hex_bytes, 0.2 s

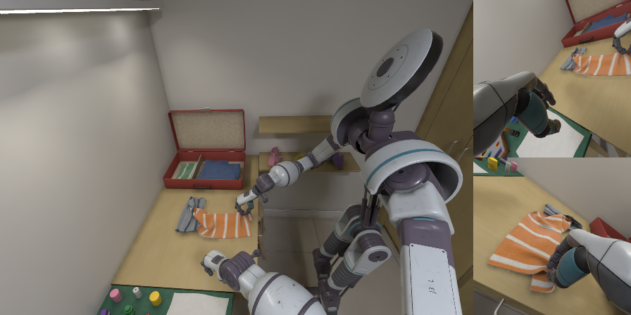R -6 1016 910, -1 100 1, -100 -1 9, 3, tips 21 47 152, 29 69 154, 6 72 155. L -117 851 456, -7 100 6, 76 9 -64, 38, tips 22 -29 153, 30 -87 155, 6 -87 154. Base. Camera 1056, -3 56 83, 100 6 0

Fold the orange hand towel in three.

800800800800800800B378007C880280D8327FA7FC8327FC800800800800800800AE9800800800800800800800800800800800800
